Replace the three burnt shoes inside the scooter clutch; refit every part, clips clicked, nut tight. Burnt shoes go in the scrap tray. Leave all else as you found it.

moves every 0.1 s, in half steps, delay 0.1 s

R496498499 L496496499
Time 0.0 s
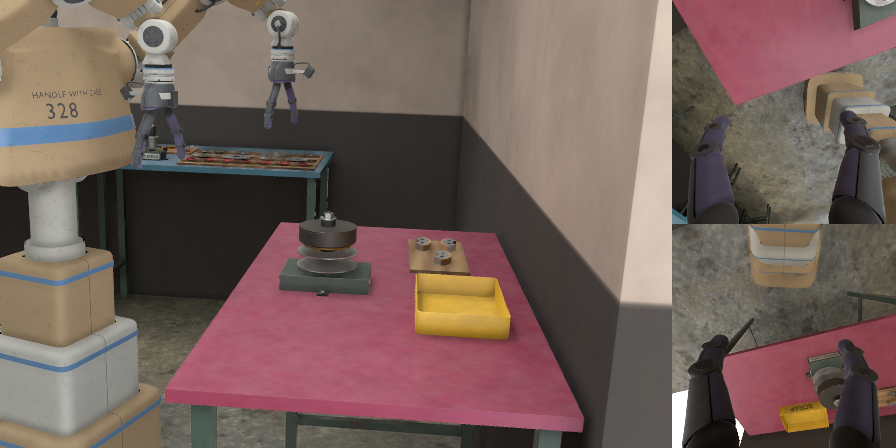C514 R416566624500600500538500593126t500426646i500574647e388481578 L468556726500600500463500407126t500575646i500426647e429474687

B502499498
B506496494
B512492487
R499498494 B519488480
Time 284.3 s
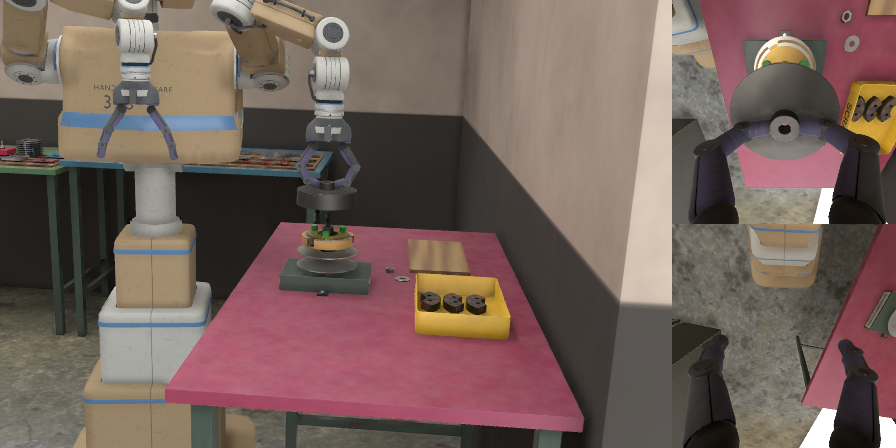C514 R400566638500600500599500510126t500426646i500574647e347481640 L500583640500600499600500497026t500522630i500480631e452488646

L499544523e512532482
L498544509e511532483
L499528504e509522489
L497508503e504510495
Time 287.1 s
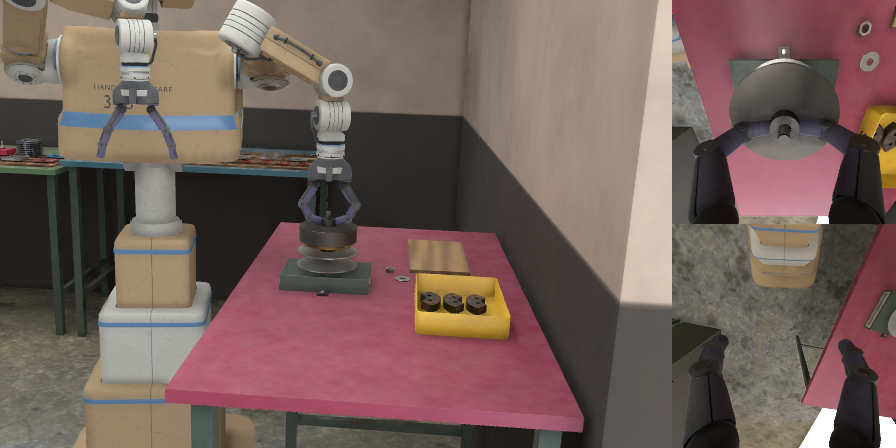C514 R400566638500600500599500510126t500426646i500574647e347481640 L500603643500600500600500497026t500522630i500480631e457501640

hold
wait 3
Lt500481489i500528481
L497498500t500491495i500515492
Lt500501500i500501500
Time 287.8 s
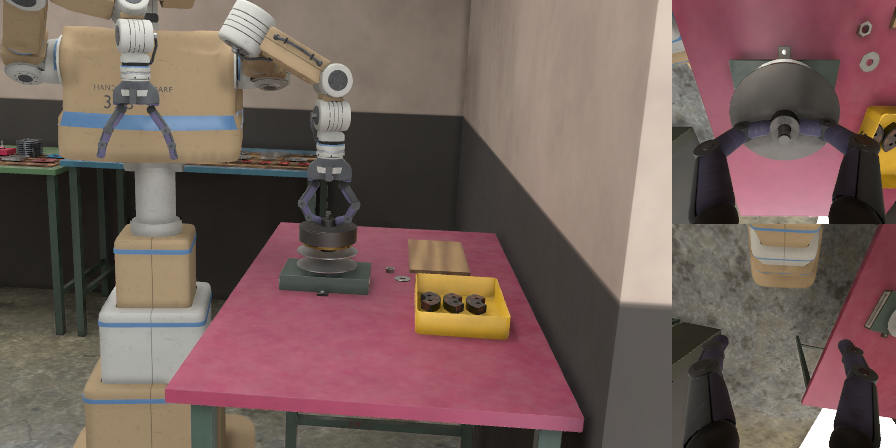C514 R400566638500600500599500510126t500426646i500574647e347481640 L500603643500600500600500497026t500522630i500480631e456501640

L497496503t500502500i500498500
L497496503t500504500i500496500
Lt500509500i500490500
hold
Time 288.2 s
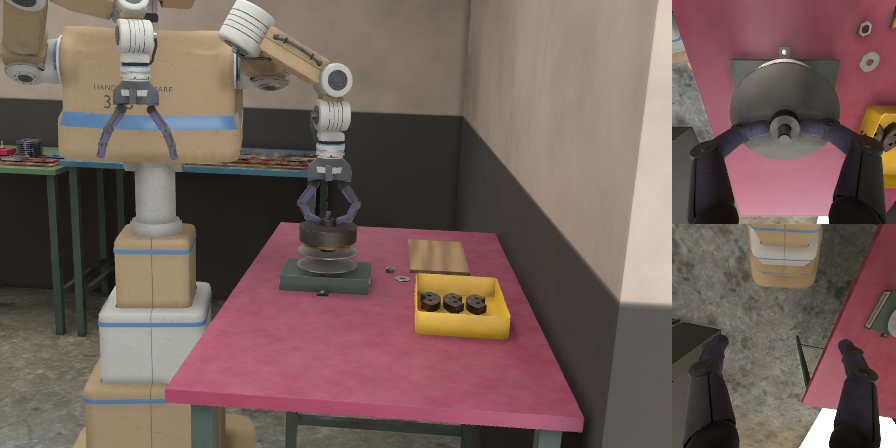C514 R400566637500600500599500510126t500426646i500574647e347481640 L500603643500600500600500497036t500528630i500475631e456501640

Lt500504500i500494500
Lt500499500i500499500
L497484503
L497462503t500501500i500499500
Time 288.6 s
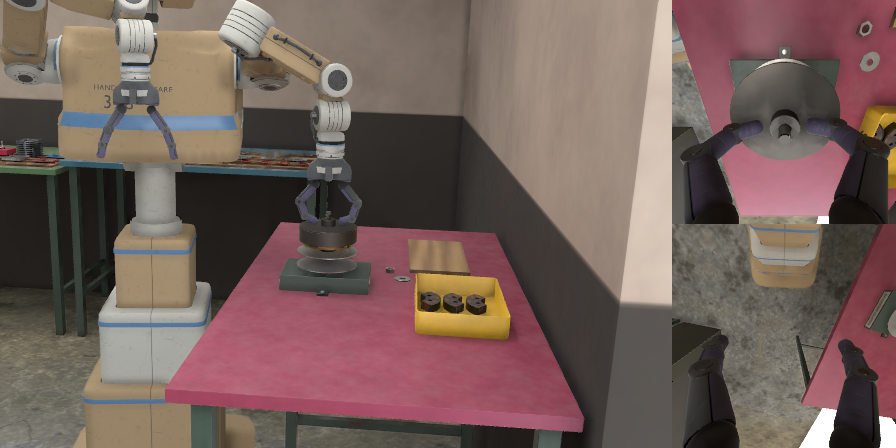C514 R400566637500600500599500510126t500426646i500574647e347481640 L500601643500600500600500497044t500531630i500470631e456501640

L509448505500502500500t500501500
L524450509500506500500
L554472519500514500500
L589500527500522500500
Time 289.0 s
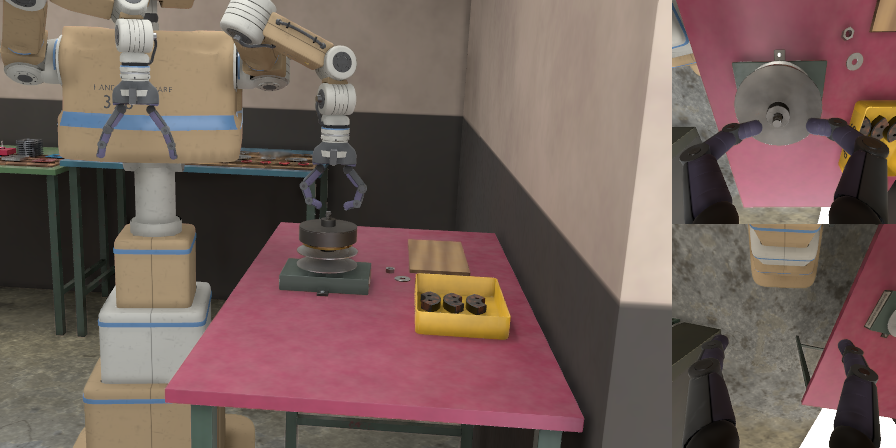C514 R400566638500600500599500510126t500426646i500574647e347481640 L506593645500600500600500492047t500532630i500469631e460495642

L613528533500526500500
L616548535501526498500
L604566534500524497500
L592580529498522499500
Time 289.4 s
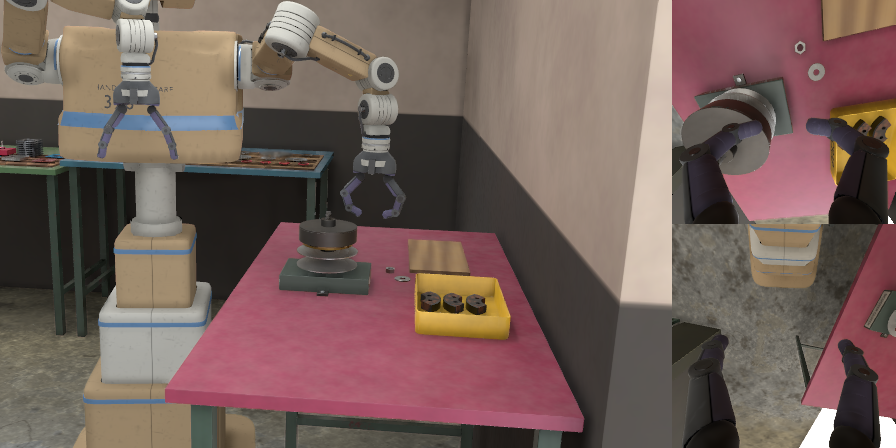C514 R400566638500600500599500510126t500426646i500574647e347481640 L532606652499600501596501471047t500532630i500469631e484505642

L573594524498518499500
L554606519500514497500
L532598511498510496500
L515576504497504497500
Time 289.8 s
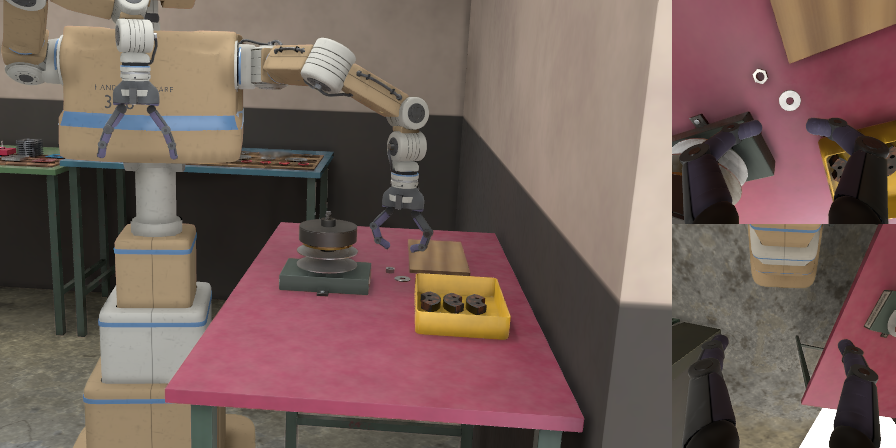C514 R400566638500600500599500510126t500426646i500574647e347481640 L543624655499600501593501463047t500532630i500469631e499522647

L502546501
hold
hold
hold
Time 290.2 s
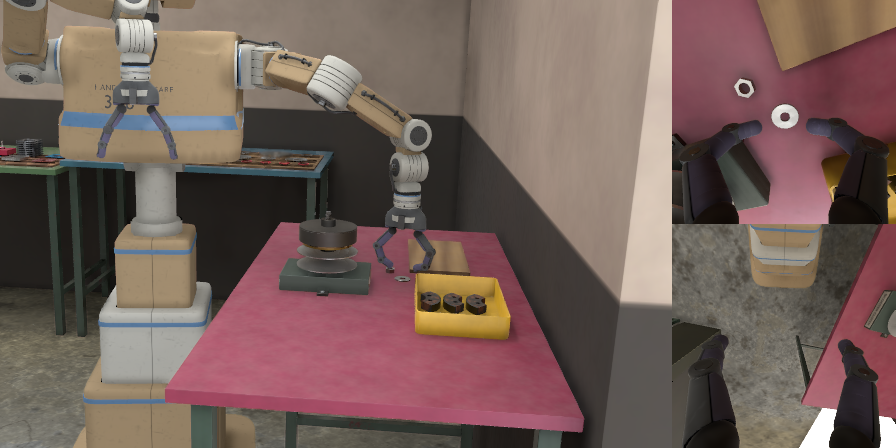C514 R400566638500600500599500510126t500426646i500574647e347481640 L543630655500600500593500463047t500532630i500469631e501527648

hold
L497498500
hold
hold
L497498500
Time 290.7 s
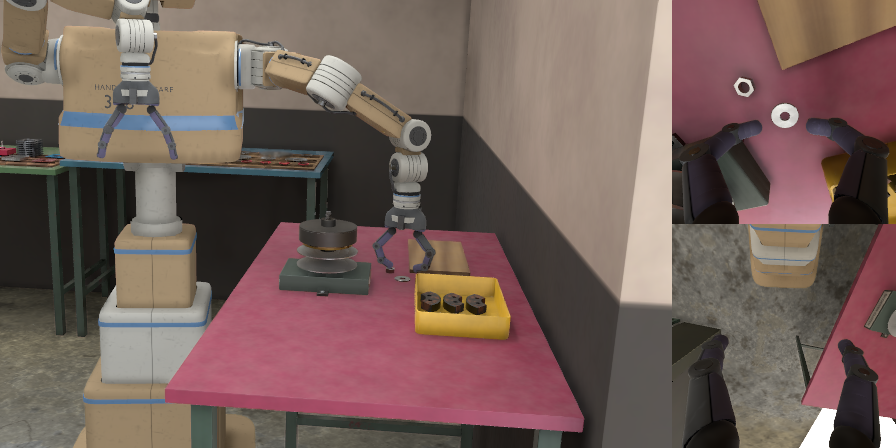C514 R400566638500600500599500510126t500426646i500574647e347481640 L543631655500600500593500463047t500532630i500469631e500527648

L497508500
L497518500
L497522500
L499520502
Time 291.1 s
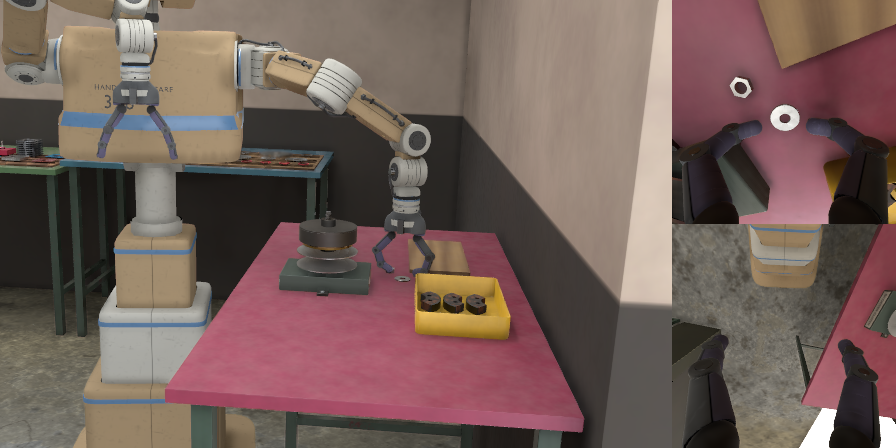C514 R400566637500600500599500510126t500426646i500574647e347481640 L543634655500600500593500463047t500532630i500469631e501530649

L499510502
hold
hold
Lt500497500i500505500
hold
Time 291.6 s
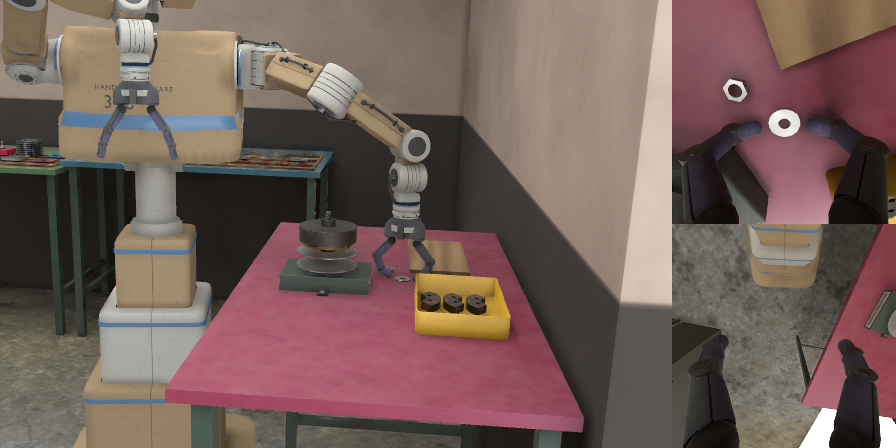C514 R400566638500600500599500510126t500426646i500574647e347481640 L543636655500600500593500463046t500532630i500469631e501531649

Lt500494500i500505500
Lt500494500i500505500
Li500505500
Lt500497500i500505500
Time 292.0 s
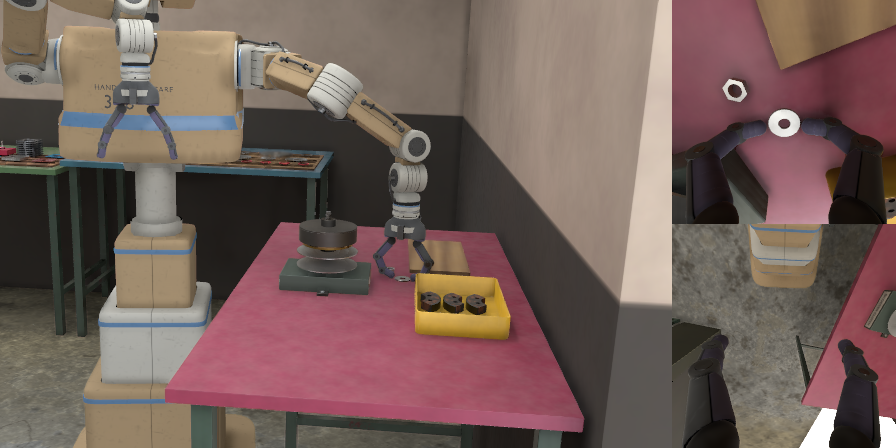C514 R400566638500600500599500510126t500426646i500574647e347481640 L543636655500600500593500463032t500524630i500476631e501531649

Lt500498500i500505500
Lt500502500i500501500
Lt500500499i500503498
Lt500498498i500505497
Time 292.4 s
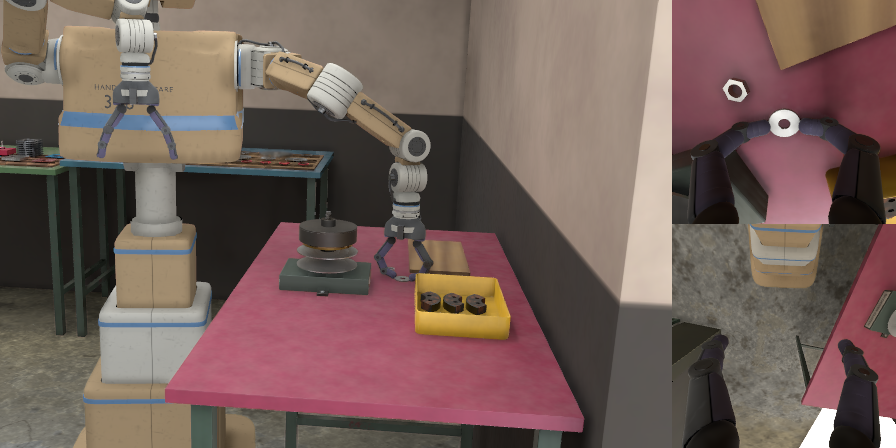C514 R400566638500600500599500510126t500426646i500574647e347481640 L543636655500600500593500463030t500525630i500479631e501531649

Lt500497499i500506498
hold
hold
L497484503t500496499
L497470503e501476498
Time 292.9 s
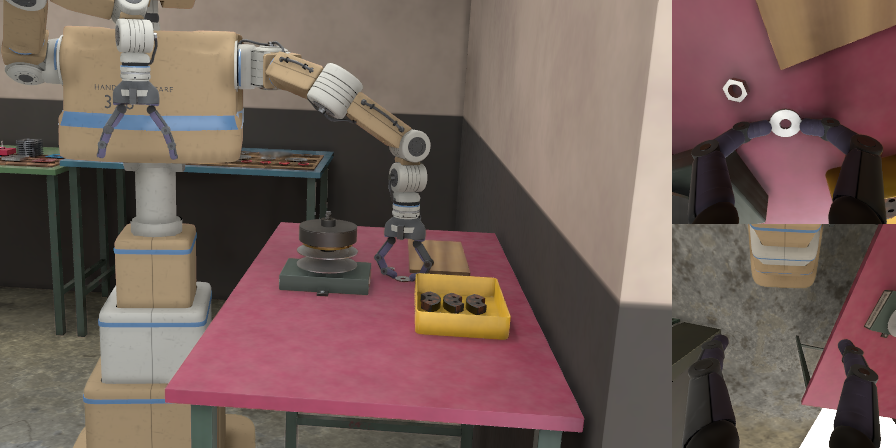C514 R400566638500600500599500510126t500426646i500574647e347481640 L543635655500600500593500463029t500525630i500479631e501531649

L496456502
L494446501
L487432497
L477420494
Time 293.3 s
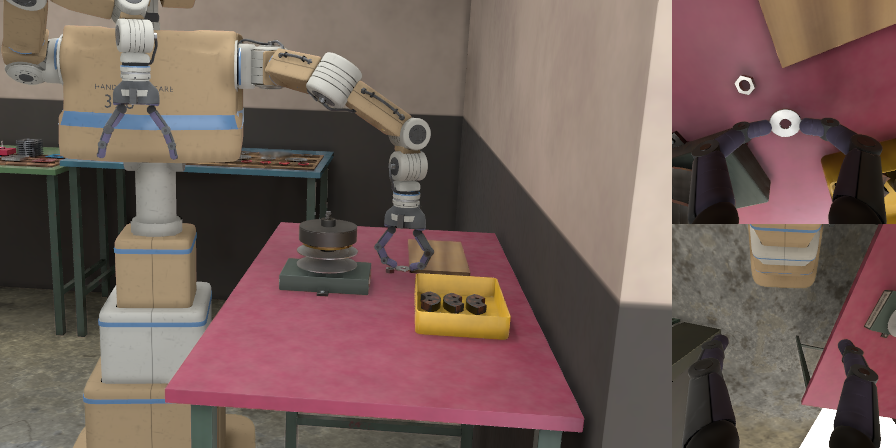C514 R400566638500600500599500510126t500426646i500574647e347481640 L543627655500600500593500463029t500525630i500479631e499522647

L464414494
L455418492
L445426488
L437432485
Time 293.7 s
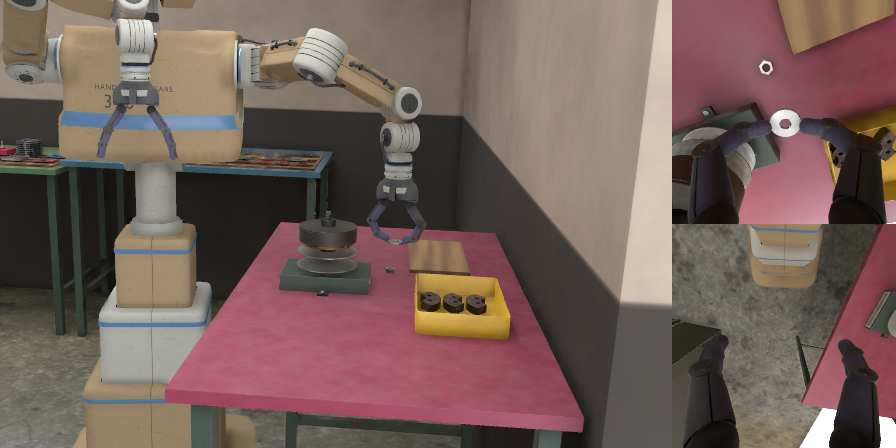C514 R400566637500600500599500510126t500426646i500574647e347481640 L535610652501600499593499463029t500525630i500479631e488509643

L432440485
L427446484
L423452483
L420458481
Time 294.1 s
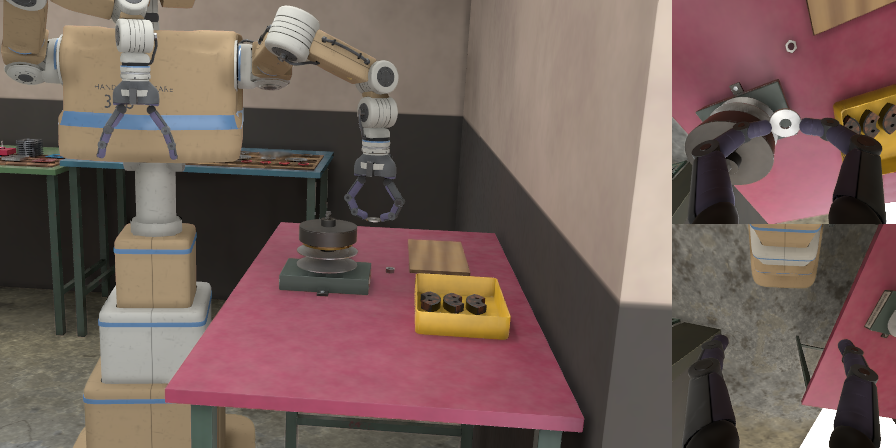C514 R400566637500600500599500510126t500426646i500574647e347481640 L521598649501600499593499463029t500525630i500479631e472500641

L417464481
L417474481e421476508
L430490484
L454506490
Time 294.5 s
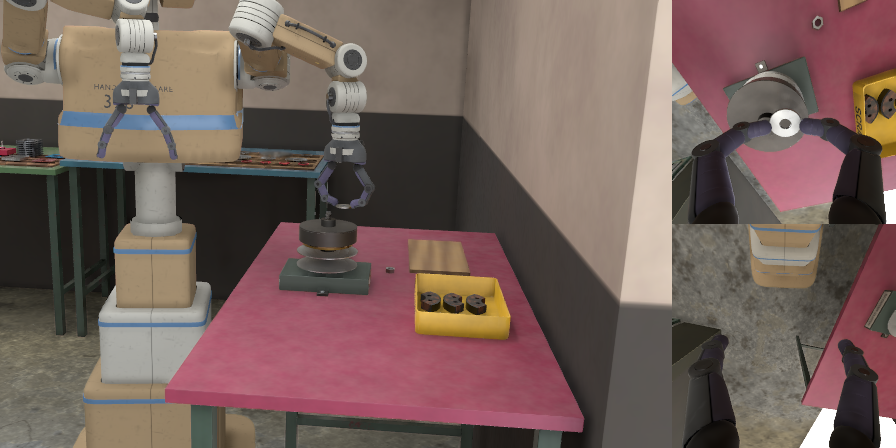C514 R400566638500600500599500510126t500426646i500574647e347482640 L504592644501600500593499463029t500525630i500479631e456496642

L477508497
hold
hold
hold
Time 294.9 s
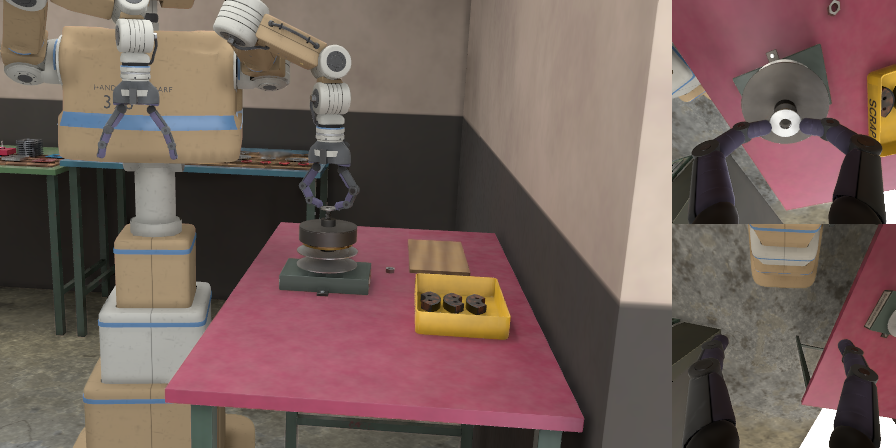C514 R400566637500600500599500510126t500426646i500574647e347481640 L500594643500600500593500463029t500525630i500479631e453497642

hold
L497498500
L497500500
L497504500
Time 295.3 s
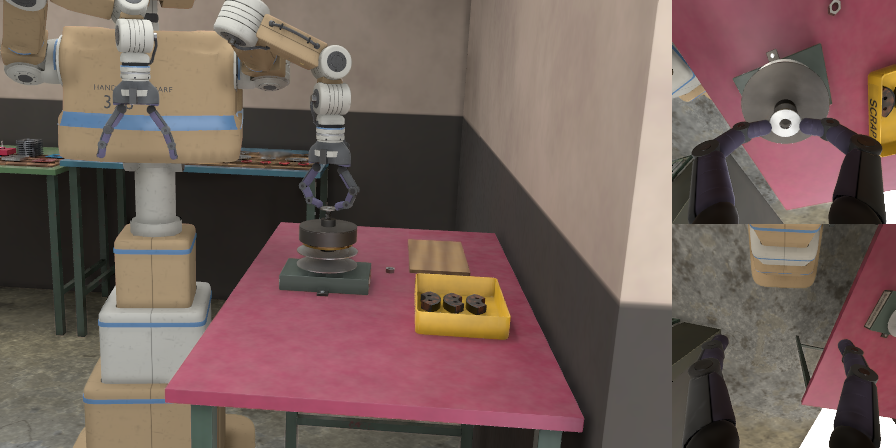C514 R400566638500600500599500510126t500426646i500574647e347481640 L500595643500600500593500463029t500525630i500479631e454497642

L499506502
L499508502
L497508503
L497506503
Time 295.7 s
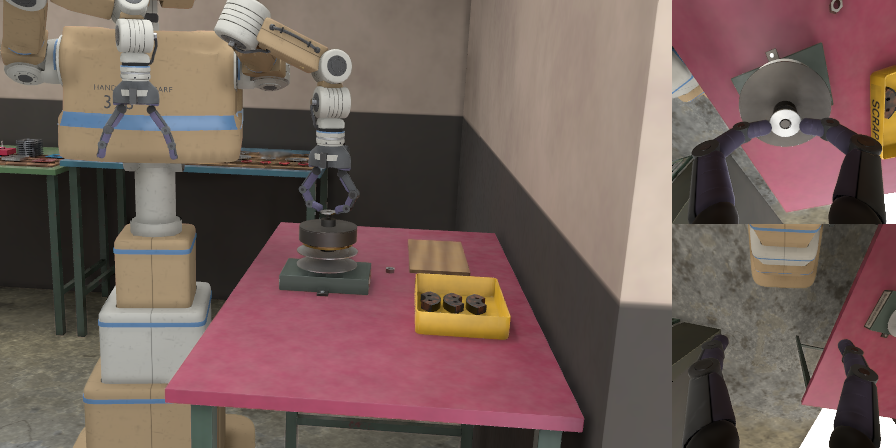C514 R400566638500600500599500510126t500426646i500574647e347481640 L500597643500600500593500463029t500525630i500479631e454499641

L497506503
L499508502
L499508502
L499508502
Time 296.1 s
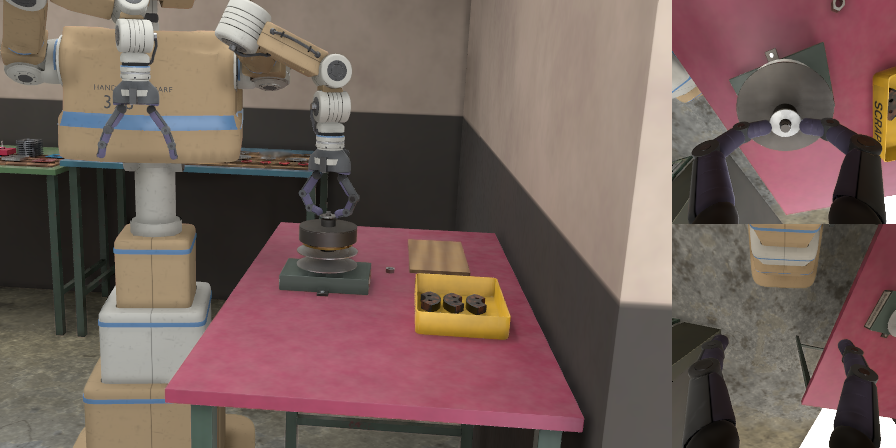C514 R400566638500600500599500510126t500426646i500574647e347481640 L500599643500600500593500463027t500524630i500480630e455500640

L496506502
L497496503
hold
L499496502
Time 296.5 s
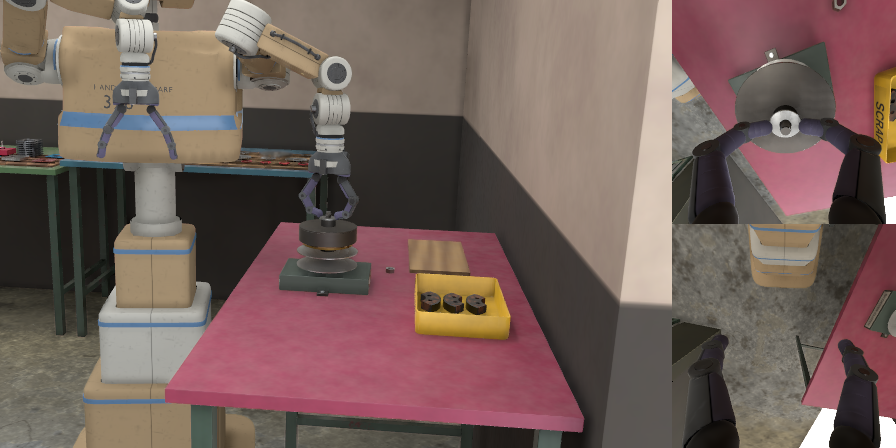C514 R400566638500600500599500510126t500426646i500574647e347482640 L500599643500600500593500463027t500524630i500480630e455501640

hold
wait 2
Lt500496498
Lt500498499i500503499
Lt500501500i500499500
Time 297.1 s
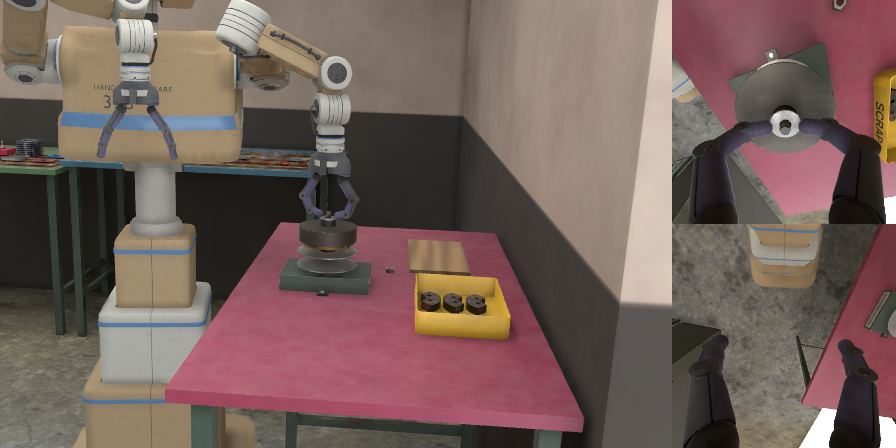C514 R400566638500600500599500510126t500426646i500574647e347481640 L500599643500600500593500463027t500523630i500480630e455501640

Lt500503500i500498500
Lt500505500i500495500
Lt500508500i500490500
Lt500506500i500491500
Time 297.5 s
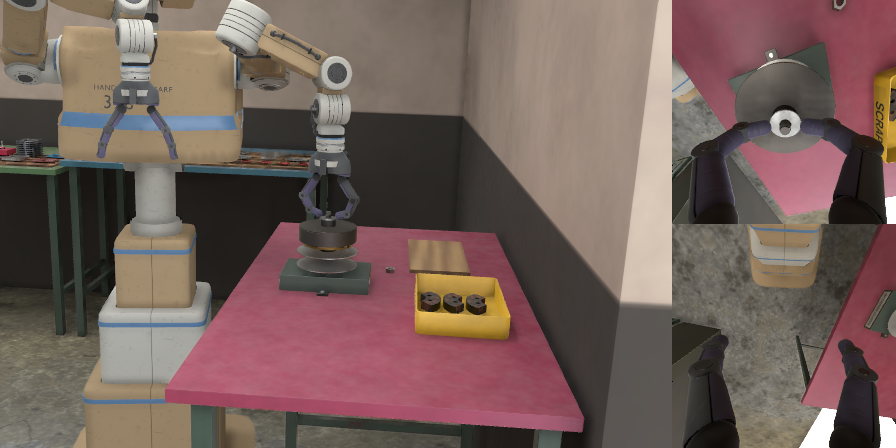C514 R400566638500600500599500510126t500426646i500574647e347481640 L500599643500600500593500463034t500527630i500477631e455501640

Lt500503500
Lt500502500i500501500
L503488505t500491500i500505500
L511474512500498500500
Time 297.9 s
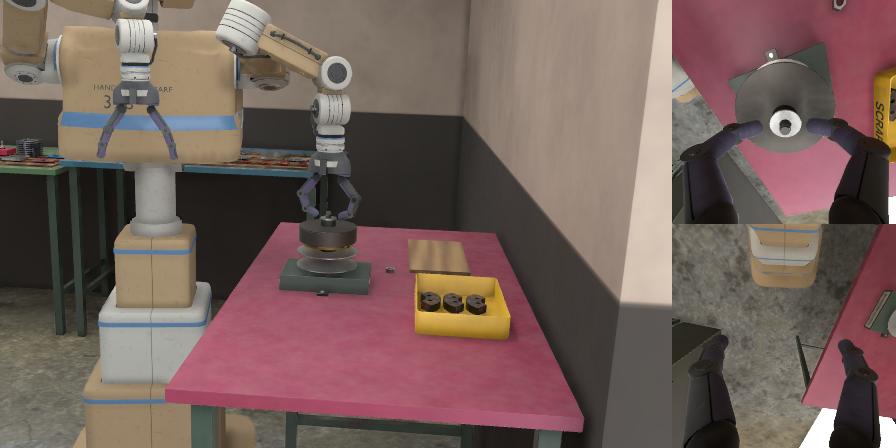C514 R400566638500600500599500510126t500426646i500574647e347481640 L500599643500600500593500463045t500532630i500471631e455500640

L537476530500490500500t500493500i500505500
L569494551500484500500t500501500i500501500
L592518565500480500500t500500499i500504498
L598538567500478500500t500502500i500502500
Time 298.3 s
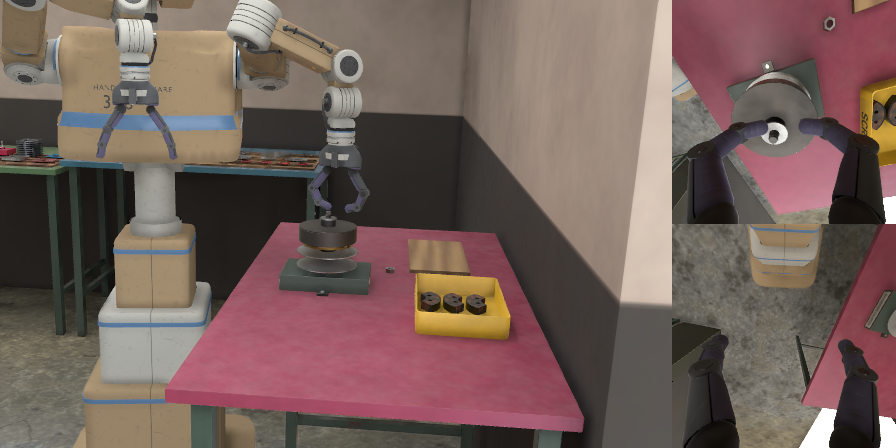C514 R400566638500600500599500510126t500426646i500574647e347481640 L511597650500600500595500470033t500525630i500476630e470500641

L592554565501480498500t500499499i500505499
L583568560500482497500t500499500i500501500
L569584551500484497500t500496499i500504499
L554596542498488499500t500499501i500498501
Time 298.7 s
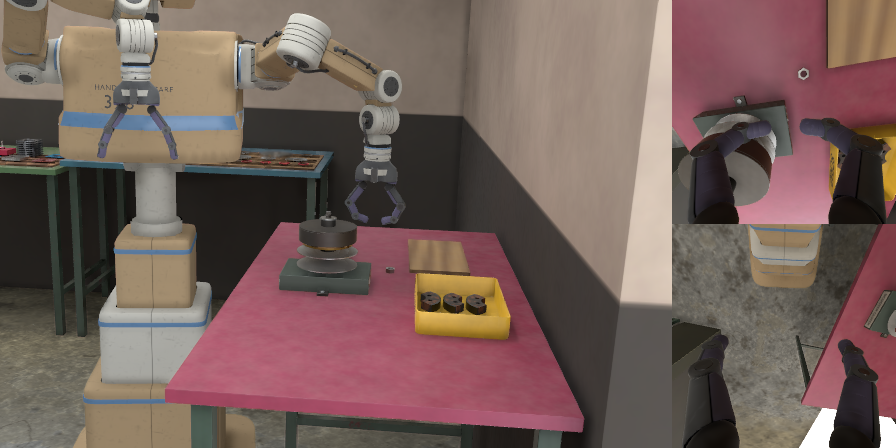C514 R400566638500600500599500510126t500426646i500574647e347481640 L531612664499600500599501485028t500523629i500479629e492512644

L534594528498492499500
L517576514500494497500
L503548505
hold
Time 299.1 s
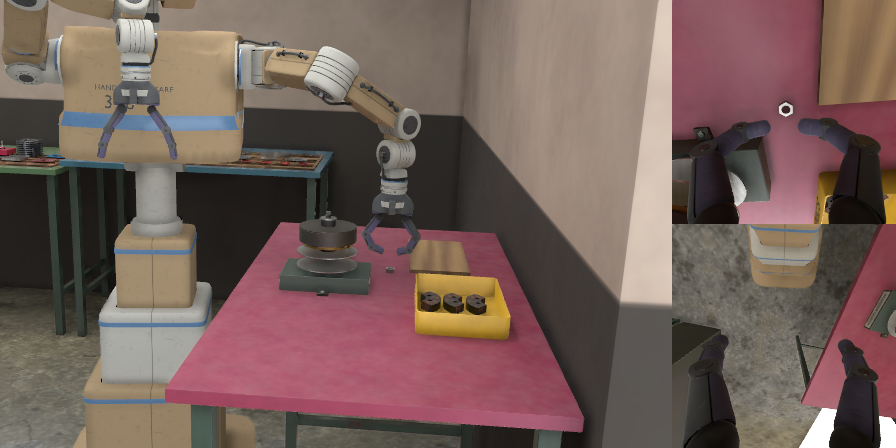C514 R400566638500600500599500510126t500426646i500574647e347481640 L537628668499600500599501490029t500523630i500478630e500526647

L497500500
Le507494504
hold
hold
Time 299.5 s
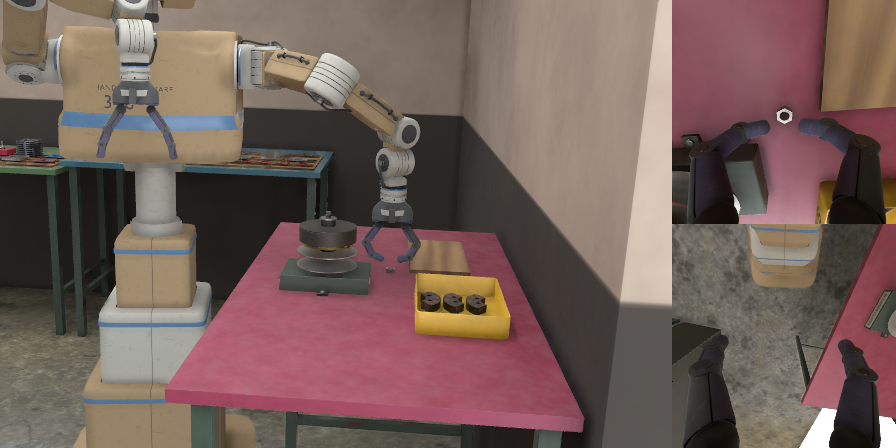C514 R400566637500600500599500510126t500426646i500574647e347482640 L537630668500600500599500490030t500523630i500477630e500525648

L496498502500502500500
L496508502500506500500
L497520503500510500500
L499526502500508500500
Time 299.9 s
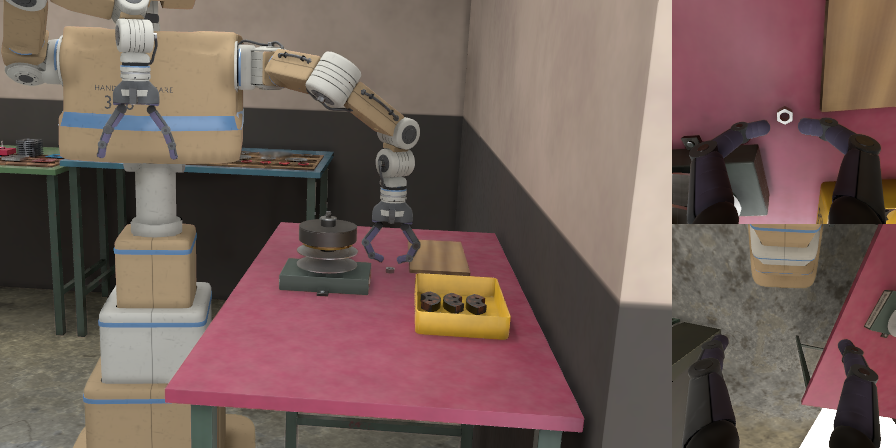C514 R400566637500600500599500510126t500426646i500574647e347482640 L537631668500600500599500487030t500523630i500477630e500527648

L499524502
L499514502
L497502503
hold
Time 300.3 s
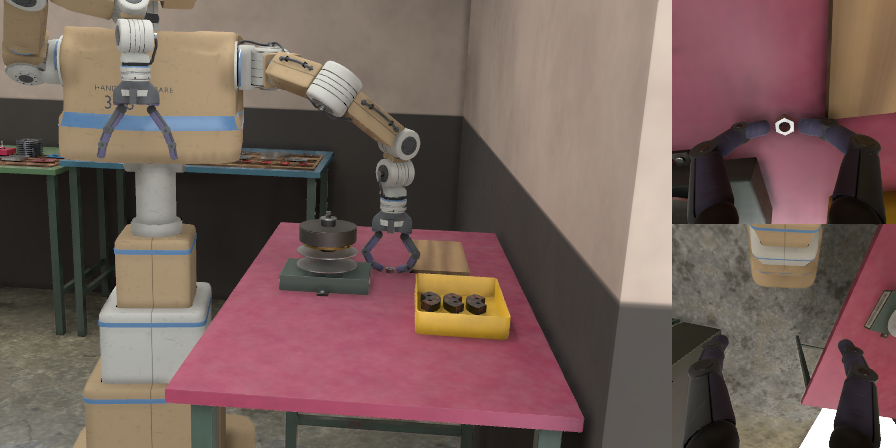C514 R400566638500600500599500510126t500426646i500574647e347482640 L537636668500600500599500484029t500523630i500477630e501530648

Lt500495500i500505500
hold
Li500505500
Lt500497500i500505500
